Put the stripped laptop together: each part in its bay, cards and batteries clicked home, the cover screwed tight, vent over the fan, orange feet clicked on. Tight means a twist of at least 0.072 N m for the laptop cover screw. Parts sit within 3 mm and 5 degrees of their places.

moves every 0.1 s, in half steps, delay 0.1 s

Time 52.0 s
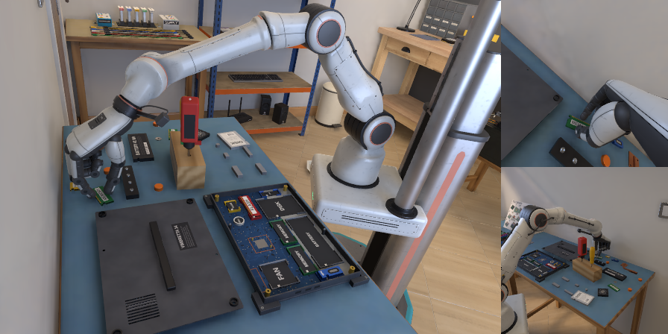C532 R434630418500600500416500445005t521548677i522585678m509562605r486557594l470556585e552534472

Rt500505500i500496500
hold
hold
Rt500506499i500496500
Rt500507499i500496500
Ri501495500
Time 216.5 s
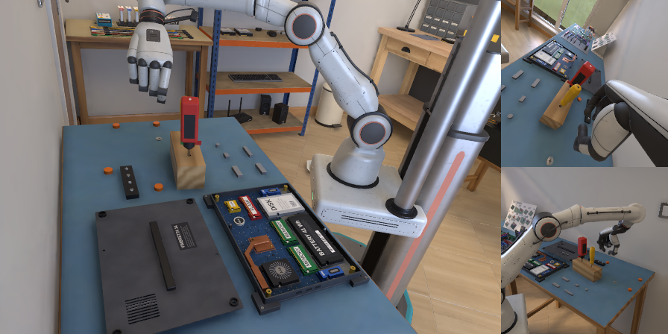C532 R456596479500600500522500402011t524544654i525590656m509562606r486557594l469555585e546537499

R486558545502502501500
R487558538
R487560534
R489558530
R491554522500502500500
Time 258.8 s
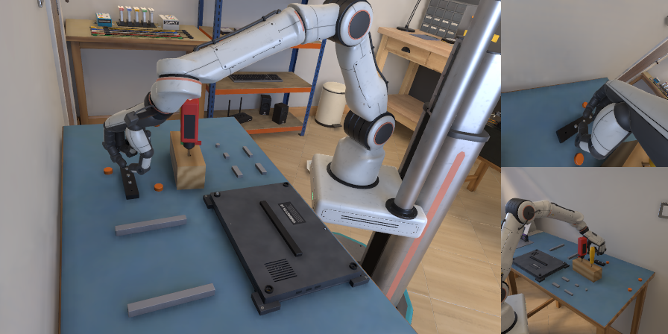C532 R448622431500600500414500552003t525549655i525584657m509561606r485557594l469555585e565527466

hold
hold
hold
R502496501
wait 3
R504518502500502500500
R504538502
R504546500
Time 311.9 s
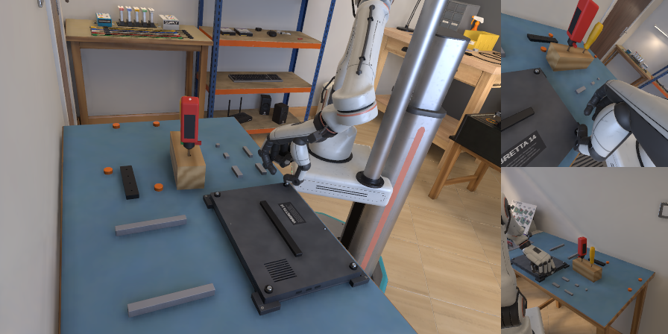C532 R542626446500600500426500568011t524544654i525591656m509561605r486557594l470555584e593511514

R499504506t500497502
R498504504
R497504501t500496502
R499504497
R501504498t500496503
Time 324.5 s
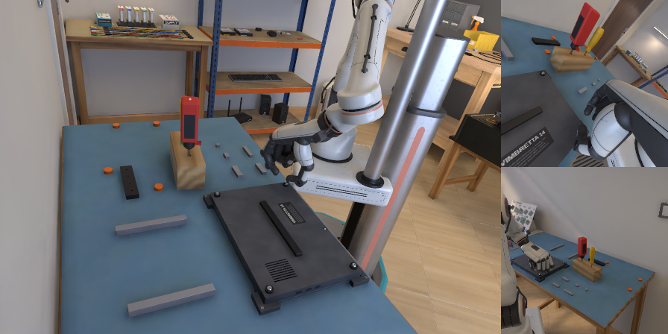C532 R543624441500600500426500568013t525542655i525591656m508562605r486557594l469555584e592512512

R521464504
R516470504i500495500
Rt500502500i500497500
Rt500498500i499500500
Rt500500499i501497499m500500499r500500499l501500499
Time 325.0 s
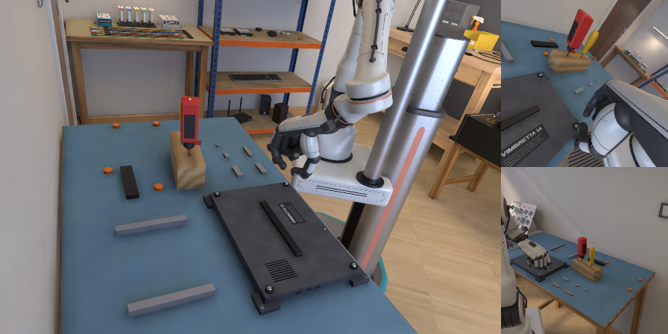C532 R546618442500600499426500568005t525548655i525586657m508562605r486557594l469555584e594511516

R496502503t499497500i499503500m500500501r500500501l501500500
R483514507t499496500i499505500r500500501
R470524510t500496500r500500501
R474524498t500497500
R489516486
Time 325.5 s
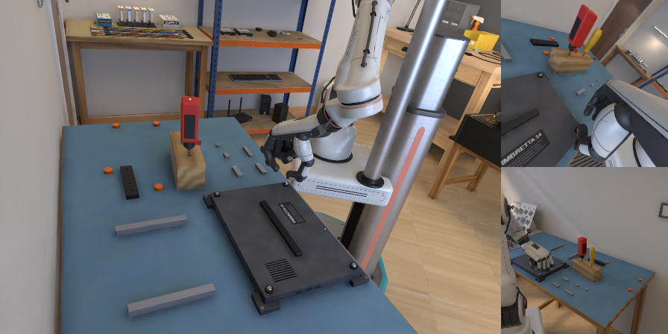C532 R542622443501600500426501568012t524543654i525591657m509562606r486557594l470555585e593511514

R497516485
R499518493
R499518497
R501514503
R500510504
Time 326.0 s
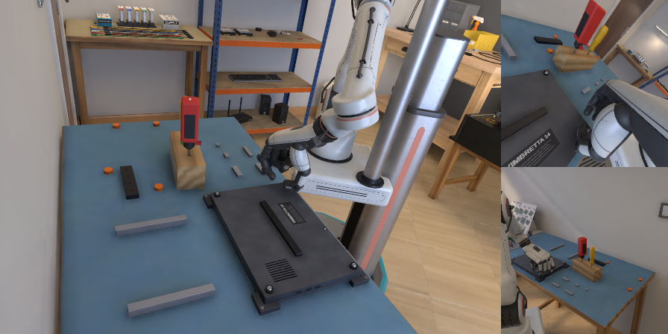C532 R541627440500600500426500568013t524542654i525591657m509562606r486557594l470555585e591512509

R500504504
R502500505
R501498507
hold
R500498504
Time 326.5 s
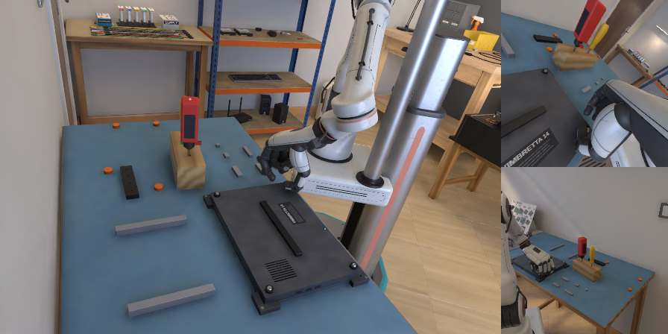C532 R542628441500600500426500568013t524542654i525591657m509562606r486557594l470555585e591512509

R500500504
R502500505
R500498504
hold
R500496500
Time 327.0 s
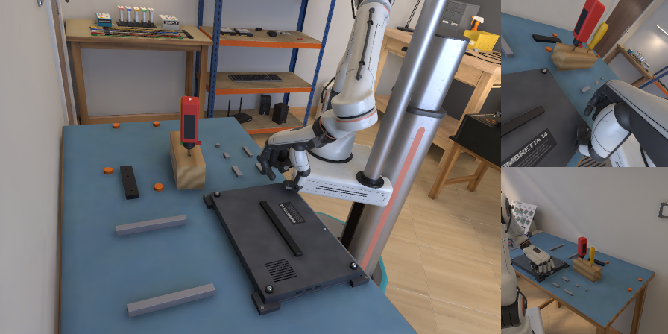C532 R542628442500600500426501568013t524542654i525591657m509562606r486557594l470555585e592512510

R499490497
R500480500
R501476503
R501482503
hold
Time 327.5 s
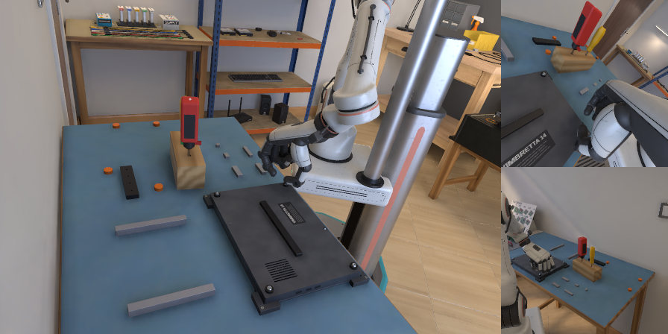C532 R542624441500600499426501568013t524542654i525591657m509562606r486557594l470555585e592512512

hold
R499500502
R502496501t500505500i500497500
R518478505t500507500i500495500
R531462505t500506500i501495500
R524470506t500500499i500498499r500500499
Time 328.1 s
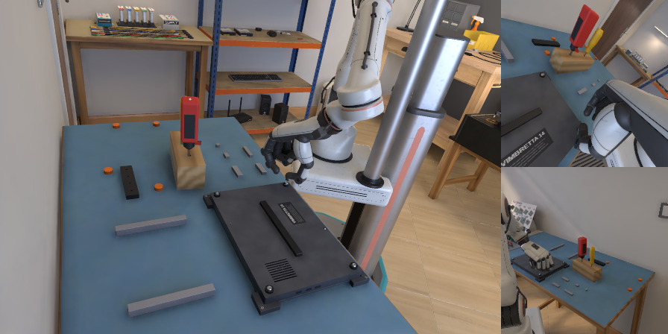C532 R544621442500600500426500568006t524547655i525588657m509562606r486557594l470555585e593512513

R510490503t501501499i501497498m500500498r500500497l500500498
Rt500501500i500498499m500501500r500500499l500500501
Rt501500500i500497499m500500499l500501500
R496502503t500500499i500497499m500500499r500500499l500500499
R482514509t500499500i500499500r500500499l500500499
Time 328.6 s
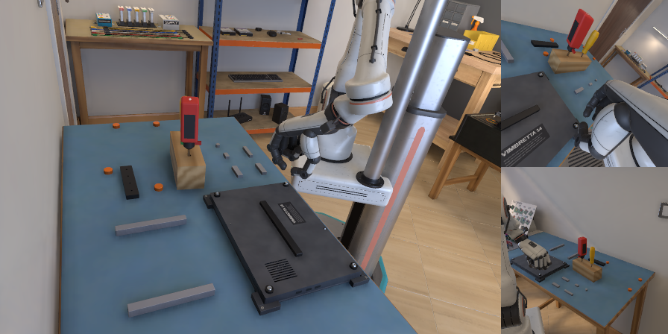C532 R546619442500600500426500568004t525548654i525585656m509562604r486557593l470556584e594511516

R469524511t500496500i500503500m500500501r500500501
R473524500t500494501i499507501l501500501
R488516485
R498516483
R500518491
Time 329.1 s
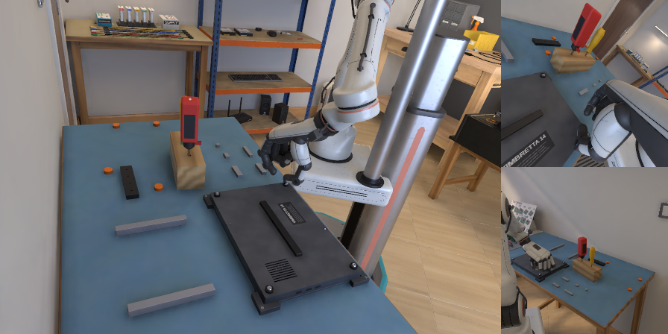C532 R541624441501600500426501568012t525543654i525591656m509561605r486557594l470555584e592512512

R501518498
R501514503
R500510504
R499504506
R501500507
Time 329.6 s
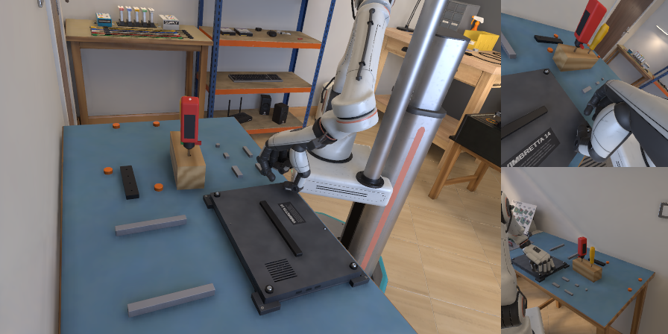C532 R541628440500600500426500567013t525542654i525591656m509561605r486557594l470555584e591512509

hold
R500498504
R500498504
R501498507
hold
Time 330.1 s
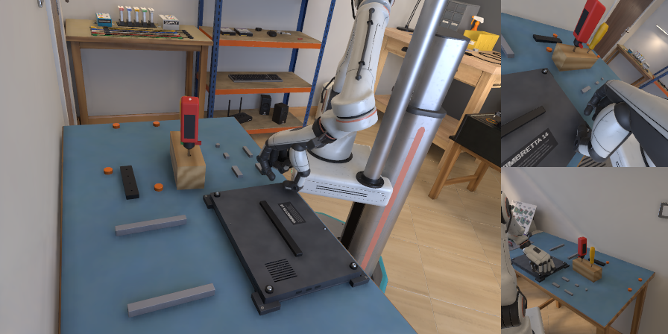C532 R542628441500600500426501568013t525542654i525591656m509561605r486557594l470555584e592512510

hold
hold
R500496500
R499492497
R500482500
R501474503
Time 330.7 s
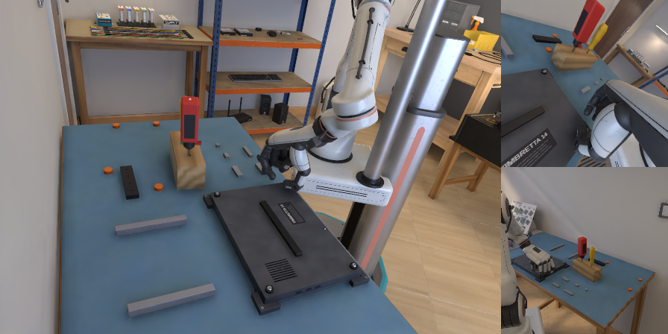C532 R542627441500600500426501568013t525542654i525591656m509561605r486557594l470555584e592512510

R501480503
R499494502
hold
hold
R518478505t499505500i500497500
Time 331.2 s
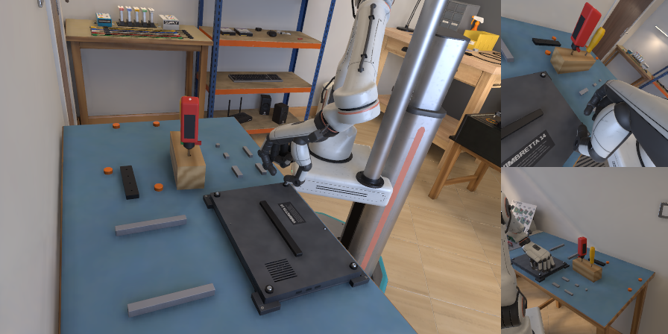C532 R542624441500600500426501568013t525542654i525591656m509561605r486557594l470555584e592512512

R533460506t499507500i500495500
R527468505t500506500
Rt500499500i500499500
Rt501500500i501498499m500501500r500500499
Rt500499500i500498500m500501501r499500500
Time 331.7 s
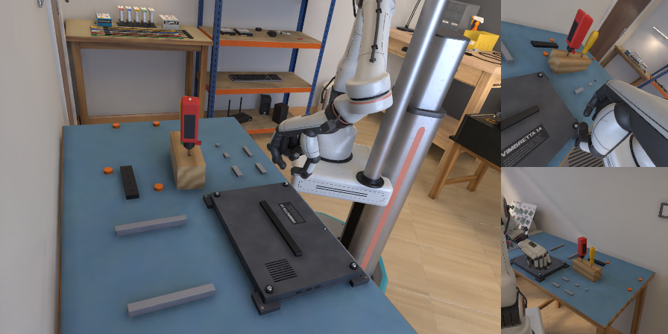C532 R546618442500600499426500567005t524548654i525587657m509561605r486557594l470555584e594511516

Rt500499500
Rt500503499i500496499m500500498r500500498l500500498
R502500501500508500500t500501500i500499500m500500501r501500500l500500501
R502500501500522500500t501504499i501497498m500500498r500501499l500500499
R502500501500532500500t500500501i500500501m500500502r500500501l500500501
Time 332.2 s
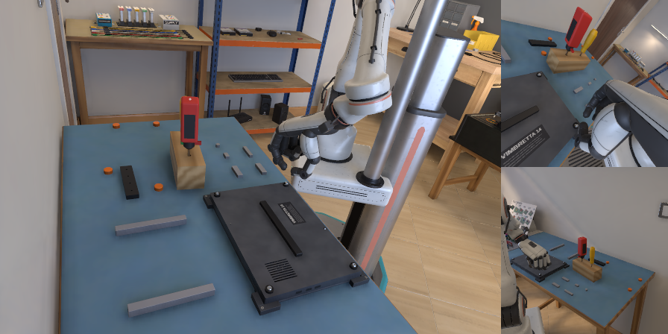C532 R547619442500600500429500571003t524548654i525585656m509562604r486557593l470555584e593511515

R502500501500534500500t500501499i500498499m499500500
R502502501500532500500t500503499i500496499m500500497r500501497l501501497
R501502503500532500500t500500501i500501500m500500501r500500501l501500501
R501502503501534498500t500499501i500501501
R502502501501534498500
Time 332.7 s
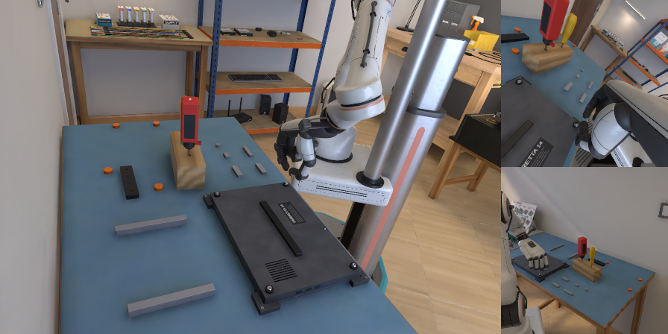C532 R547619442500600500455500589001t525550654i526583656m509561603r486557592l470556583e591513507

R502500501500524500500
R501500503500510500500
hold
hold
R500500500
